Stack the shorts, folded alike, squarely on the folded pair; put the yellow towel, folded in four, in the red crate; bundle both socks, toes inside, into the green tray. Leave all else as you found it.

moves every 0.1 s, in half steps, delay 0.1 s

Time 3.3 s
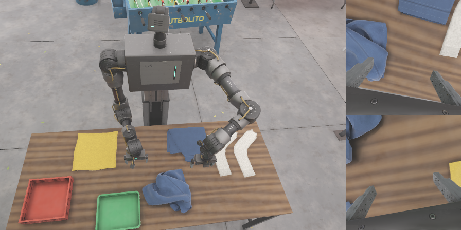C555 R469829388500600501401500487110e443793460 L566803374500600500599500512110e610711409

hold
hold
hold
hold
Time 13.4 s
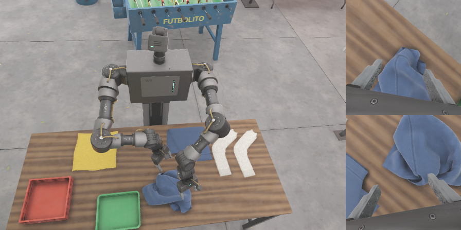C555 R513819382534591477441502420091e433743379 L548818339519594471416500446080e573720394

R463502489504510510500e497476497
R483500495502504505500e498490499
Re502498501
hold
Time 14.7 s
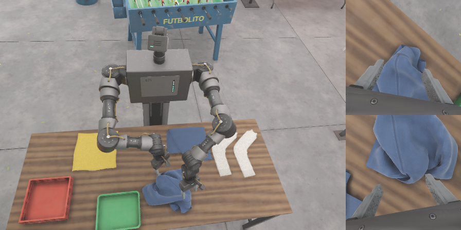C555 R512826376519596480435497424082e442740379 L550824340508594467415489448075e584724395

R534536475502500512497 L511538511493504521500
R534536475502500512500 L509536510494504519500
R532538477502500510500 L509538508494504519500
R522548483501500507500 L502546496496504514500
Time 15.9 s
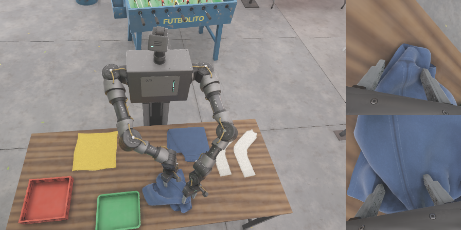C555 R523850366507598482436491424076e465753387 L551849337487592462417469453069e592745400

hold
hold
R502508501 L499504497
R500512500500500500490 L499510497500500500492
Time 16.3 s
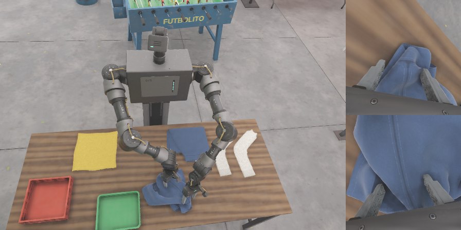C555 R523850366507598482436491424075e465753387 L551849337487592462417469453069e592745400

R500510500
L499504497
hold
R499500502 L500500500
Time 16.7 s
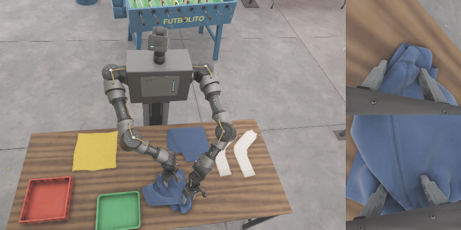C555 R523852366507598482436491424066e465754388 L550850337487592462417469453061e591747400

hold
R500500500500500500490 L502498501500500500491
hold
L500500500
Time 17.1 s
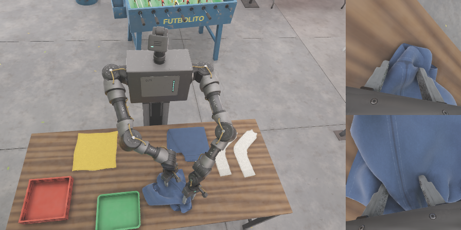C555 R523852366507598482436491424056e465754388 L550850337487592462417469453052e591747400

hold
R500500500500500500490 L500500500500500500490
hold
hold
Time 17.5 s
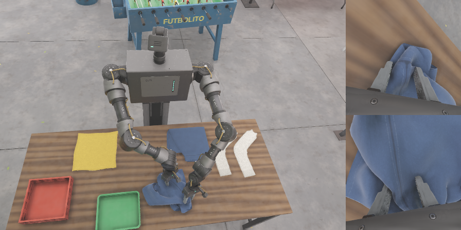C555 R523852366507598482436491424046e465754388 L550850337487592462417469453043e591747400

hold
R500500500500500500490 L500500500500500500492
R499500502500500500490
hold
R500500500
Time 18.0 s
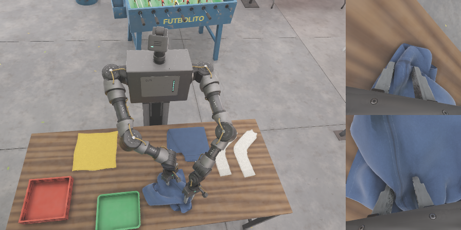C555 R523852366507598482436491424036e465754388 L550850337486592462417468453035e591747400

hold
R500500500501500498490 L500502500501500498490
R500500500501500498490 L500500500501500498490
L500500500
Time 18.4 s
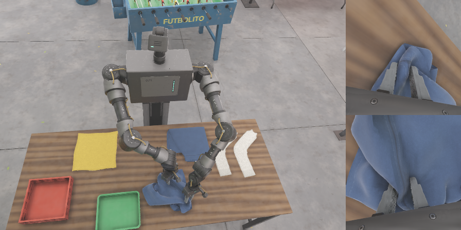C555 R523852366508598482436491424027e465754387 L550850337487592462417469453025e591747400

hold
R500502500500500500491 L500500500500500500492
L500500500
R500500500
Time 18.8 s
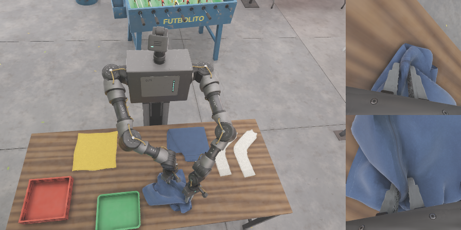C555 R523852366508598482436491424018e465755387 L551850337487592462417469453017e591746400

hold
R500500500500500500491 L500500500500500500491
hold
R500500500500500500495
R500500500500500500495
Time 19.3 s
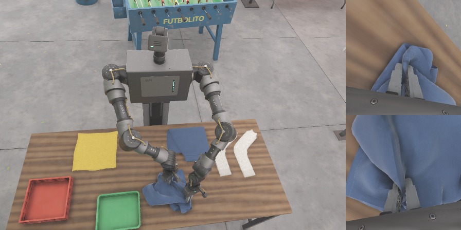C555 R523852366508598482436491424010e465755387 L550850337487592463417469453008e591746400

hold
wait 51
R500492500 L500492500501498498500
R499480502500502500500 L500480500501496498500
R499462502500504500500 L500462500504492495500
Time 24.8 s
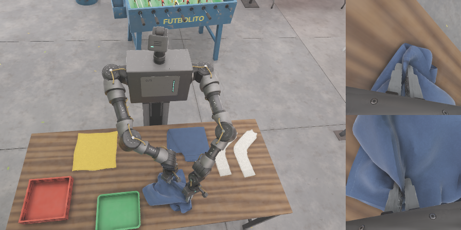C555 R523851366508598482435491424008e465754387 L551849337488592463417470452008e591746400

R499448502 L501448503508490492500
R499438502500504500500 L501436503506488492500
R497434501e495452485 L501434503507486490500
R498432504500504500500e497452488 L501434503507486490500e479446487
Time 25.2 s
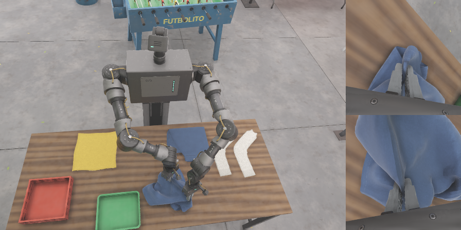C555 R523840366508598482433491426008e463749385 L551838337495594465420476445008e590739398

R498432504500504500500 L501434503508488491500e476444490
R498434504502504501500 L501434503508488491500
R499432502501504503500e503436493 L501432503508486491500
R499434502499504502500e507432494 L501434503507486490500
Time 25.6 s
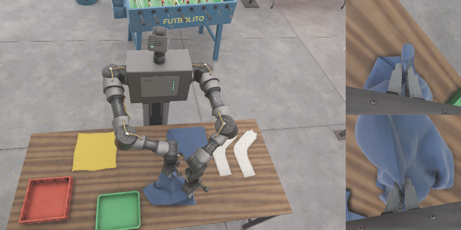C555 R523826367507598482431492428008e461739382 L551824337505595471424484437008e586728396

R499432502500504500500e500432496 L501434503506486492500
R499432502500500500500e497434497 L504434506505488493500
R499434502500496500500e497438501 L506434511503488497500
R499434502500492500500e495430502 L508434512503488499500
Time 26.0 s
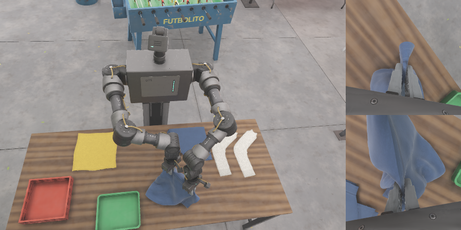C555 R523811367506598481431491429008e462724381 L552810338512596475430490429008e582718395

R500432500500490500500e494432504 L512436514501488498500
R501430498500488500500e496438505 L510432513500488500500
R499438502502488501500e494442508 L508440517500488500500e507452509
R500432500500488500500e495430513 L510434513500488500500e501438513
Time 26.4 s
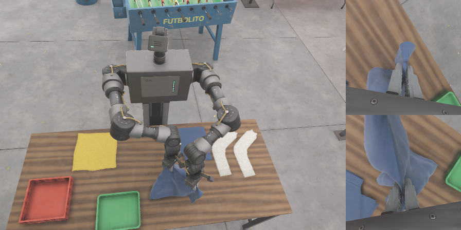C555 R523798367508598482436491424008e460711382 L554796341514596476437491423008e584709397

R500432500500488500500e493436512 L512434514500488500500e500442515
R499432502500488500500 L509434515502488501500e499442517
R500432500500488500500 L509436515502488501500e497442518
R500432500500488500500 L509436515500490500500
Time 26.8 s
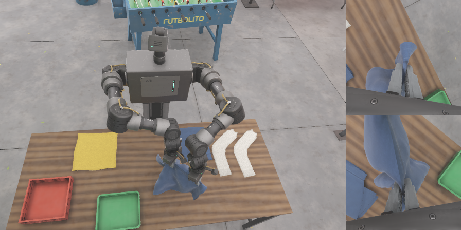C555 R523785367509598483442491419008e459698384 L556784344516596478443491418008e584697400

R500432500500488500500 L509436515501488498500e498448521
R500432500500488500500e492450518 L510434513501488498500e492444523
R500432500500488500500e495438526 L509434515500488500500e494448524
R499434502500488500500e495442526 L509436515500488500500e497454523
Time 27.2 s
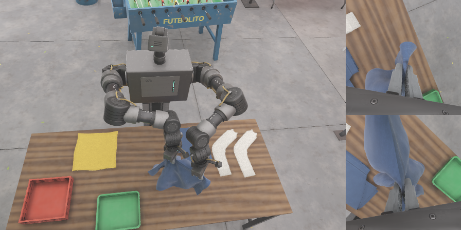C555 R523769367511598484450491414008e457688387 L558769347519596479451491413008e584685404

R499440502500490500500 L510442513500490500500e490452524
R500454500500492500500 L507456509500492500500e490462519
R500472500500494500500 L504472506
R500486500 L501486503502498501500
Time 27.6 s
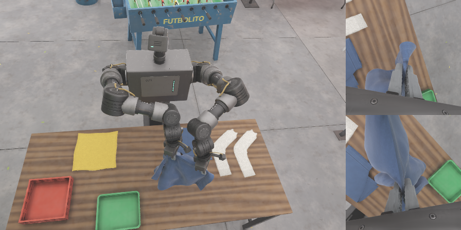C555 R523759367512598485456491411007e455679392 L560759349520596480456491410008e583676409

hold
hold
hold
hold
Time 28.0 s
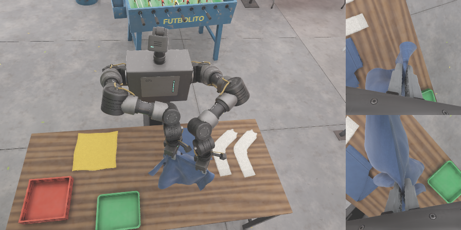C555 R523757367512598485457491410007e455678392 L560757349520596481457491410008e583675410

hold
R500498500
hold
hold
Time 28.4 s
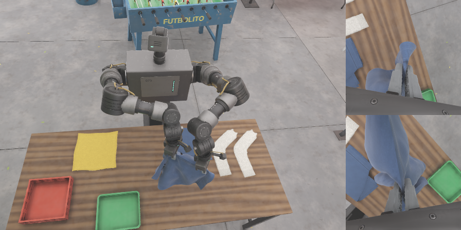C555 R523757367512598485457491410007e455678392 L560757349520596481457491410008e583675410

hold
hold
hold
hold
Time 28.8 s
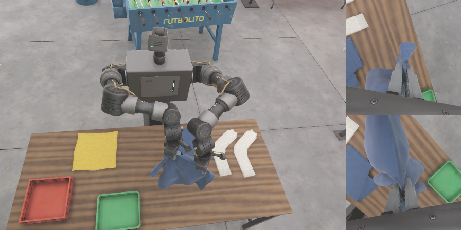C555 R523757367512598485457491410007e455678392 L560757349520596481457491410008e583675410

hold
hold
hold
hold
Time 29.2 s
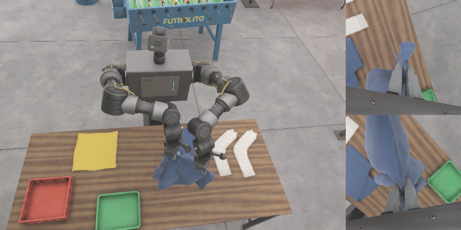C555 R523757367512598485457491410007e455678392 L560757349520596481457491410008e583675410

hold
hold
hold
hold
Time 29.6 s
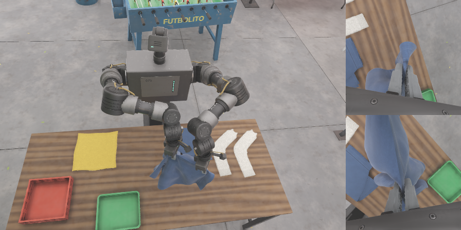C555 R523757367512598485457491410007e455678392 L560757349520596481457491410008e583675410

hold
hold
hold
hold
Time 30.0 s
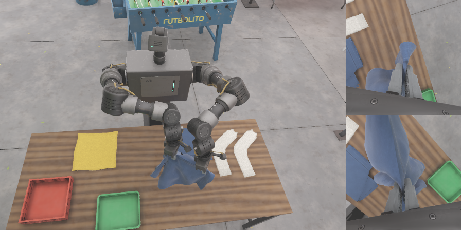C555 R523757367512598485457491410007e455678392 L560757349520596481457491410008e583675410

hold
hold
hold
hold
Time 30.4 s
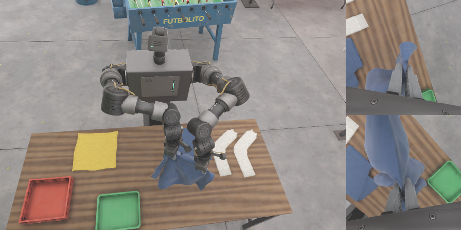C555 R523757367512598485457491410007e455678392 L560757349520596481457491410008e583675410

hold
hold
hold
hold
hold
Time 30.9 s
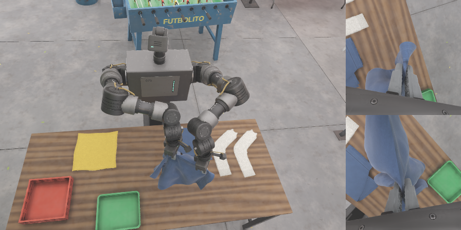C555 R523757367512598485457491410007e455678392 L560757349520596481457491410008e583675410

hold
hold
hold
hold
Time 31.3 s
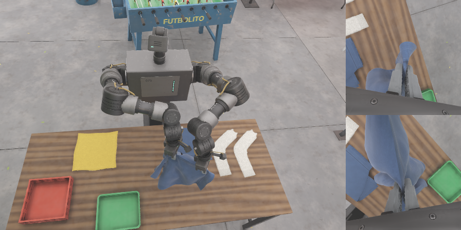C555 R523757367512598485457491410007e455678392 L560757349520596481457491410008e583675410

hold
hold
hold
hold
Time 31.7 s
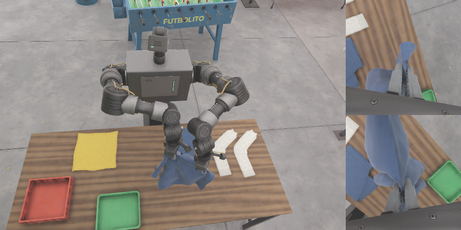C555 R523757367512598485457491410007e455678392 L560757349520596481457491410008e583675410

hold
hold
hold
hold
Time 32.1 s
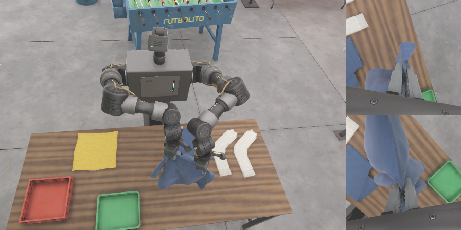C555 R523757367512598485457491410007e455678392 L560757349520596481457491410008e583675410

hold
hold
hold
hold
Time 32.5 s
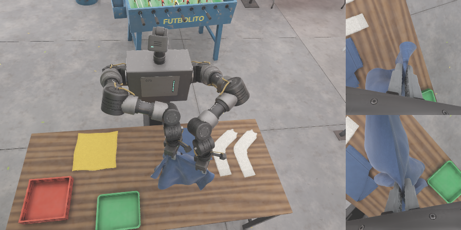C555 R523757367512598485457491410007e455678392 L560757349520596481457491410008e583675410

hold
hold
R499496502 L500496500
R499484502e500484500 L500486500e497484501
R499468502e502468501 L499470502e498468499
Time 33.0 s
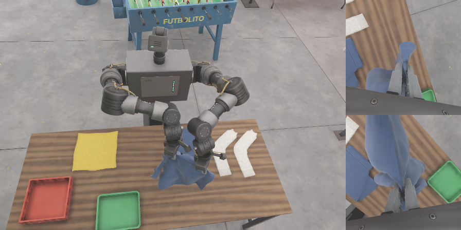C555 R523757367512598485457491410007e455678392 L560757349520596481457491410008e583675410

R499454502e502456501 L499454502e500456500
R499444502e501450503 L499444502e499452502
R499444502e500450504 L499444502e498452504
R500452500e501456503 L499452502e497456501
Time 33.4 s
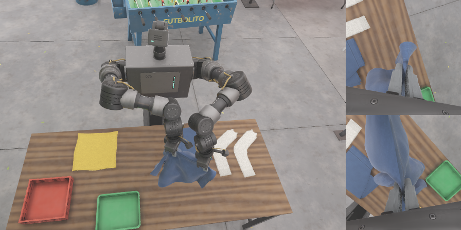C555 R523747367512598485457491410007e455670393 L560747349520596481457491410008e582666410

R500460500e500460500 L500462500e500460500
R500458500e500458500 L501460498e500460500
R500460500e500460500 L500460500e500460500
R500460500e500460500 L499460502e500460500
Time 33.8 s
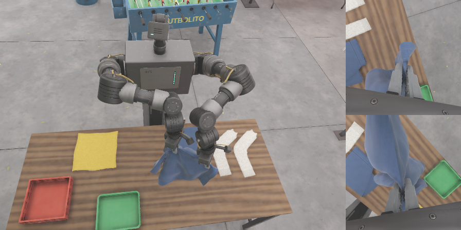C555 R523738367512598485457491410007e455660393 L560738349520596481457491410008e582657410

R499468502e502464496 L499468502e502464496
Re500478496 Le502478496
hold
hold
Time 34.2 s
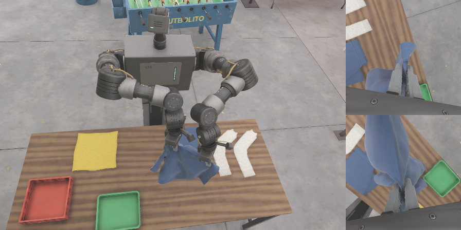C555 R523733367512598485457491410007e455653392 L560733349520596481457491410008e582650410

L500498500
hold
hold
hold
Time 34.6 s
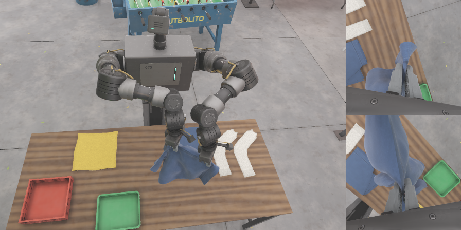C555 R523733367512598485457491410007e455654392 L560733349520596481457491410008e582650410

hold
hold
hold
hold
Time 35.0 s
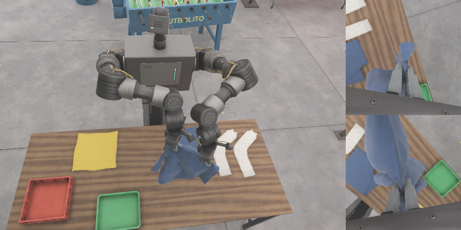C555 R523733367512598485457491410007e455654392 L560733349520596481457491410008e582650410

R502502501499500497500
R502508501499500493500
R504516500497498486500
R506524496497498481500
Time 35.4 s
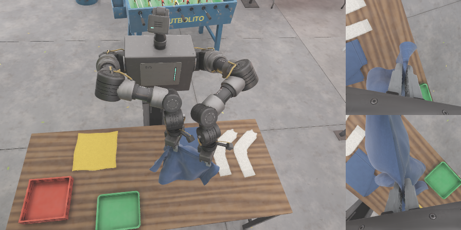C555 R523735367515598484457492410007e454655391 L560733349520596481457491410008e582650410

R506528496498500480500
R506530496497500477500
R508528497497498477500
R510528498497498477500
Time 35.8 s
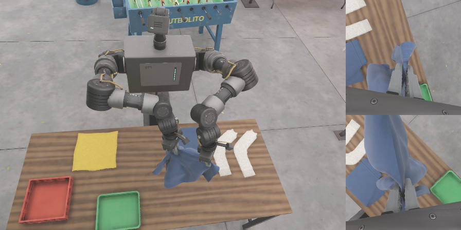C555 R525741366530594482457497410007e445662386 L560733349520596481457491410008e582650410

R510528498494498478500
R510530496492500479500
R513530495490500478500
R513532495490500478500 L500500500500500500495
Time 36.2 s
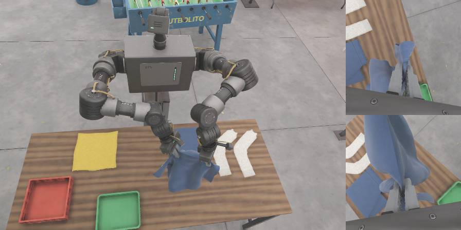C555 R527748365544587478457500410007e437671382 L560733349520596481457491410007e582650410

R513530495490500478500
R513530495490500478500e474550489
R514528493490500478500e473550491 L499498502
R518526493490498478500
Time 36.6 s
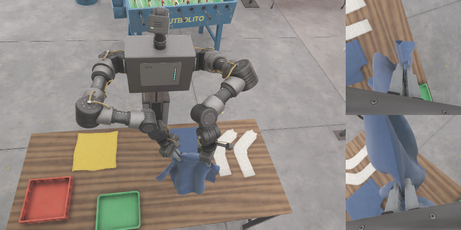C555 R530754363557577472457500410007e432682379 L560733349520596481457491410005e582650410

R521524492490498478500
R521524492490500478500
R519524491489500480500
R517522492491500481500
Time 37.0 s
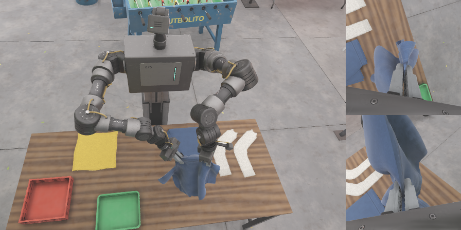C555 R535760361568566468457500410007e427694378 L560733349520596481457491410005e582650410

R513516495494500484500
R508510497496500490500
R503504499
hold
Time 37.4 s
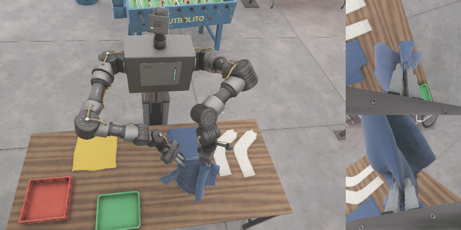C555 R537763360574558465457500410007e425704378 L560733349520596481457491410005e582650410

hold
hold
hold
hold
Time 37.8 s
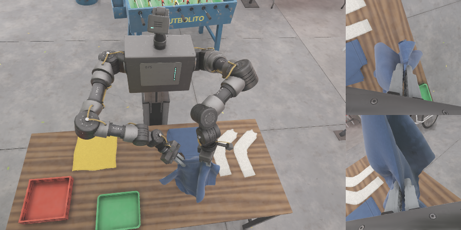C555 R537763360574558465457500410007e424705378 L560733349520596481457491410005e582650410

R501498503
hold
R501498503498500499500
hold
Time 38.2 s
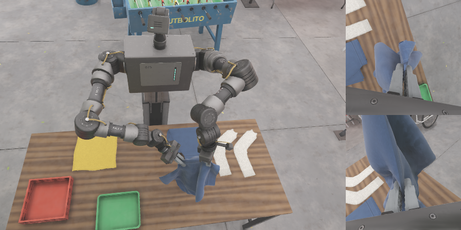C555 R537763360574558465457500410007e425705378 L560733349520596481457491410005e582650410

R499500502
hold
hold
hold
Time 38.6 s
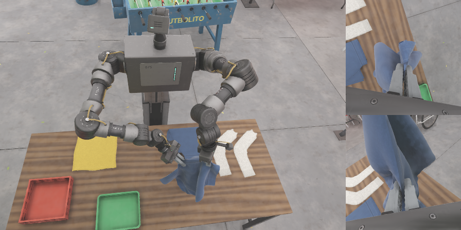C555 R537763360574557465457499410007e425705378 L560733349520596481457491410005e582650410

hold
hold
hold
hold
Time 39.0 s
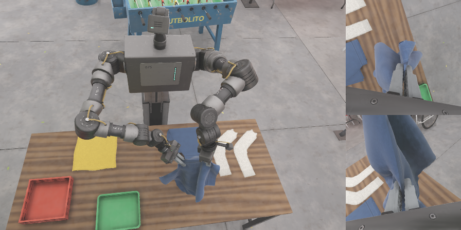C555 R537763360574557465457499410007e425705378 L560733349520596481457491410005e582650410

hold
hold
hold
hold
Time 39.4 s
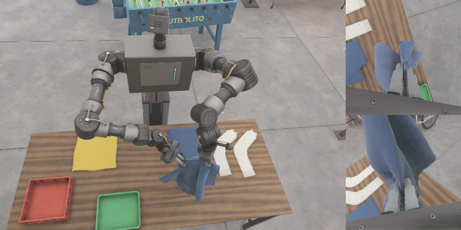C555 R537763360574557465457499410007e425705378 L560733349520596481457491410005e582650410

hold
hold
hold
hold
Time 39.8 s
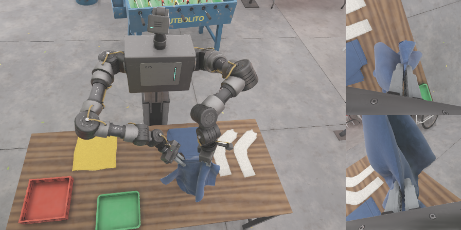C555 R537763360574557465457499410007e425705378 L560733349520596481457491410005e582650410

hold
hold
hold
hold
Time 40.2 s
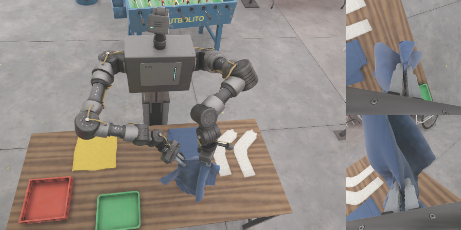C555 R537763360574557465457499410007e425705378 L560733349520596481457491410005e582650410

hold
hold
hold
hold
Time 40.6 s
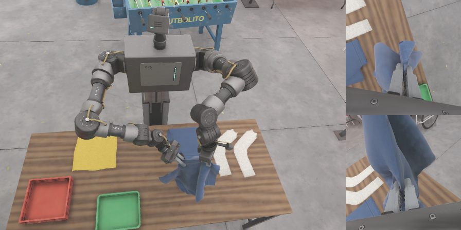C555 R537763360574557465457499410007e425705378 L560733349520596481457491410005e582650410

hold
hold
hold
hold
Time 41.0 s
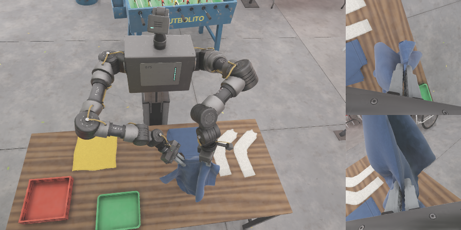C555 R537763360574557465457499410007e425705378 L560733349520596481457491410005e582650410

hold
hold
hold
hold
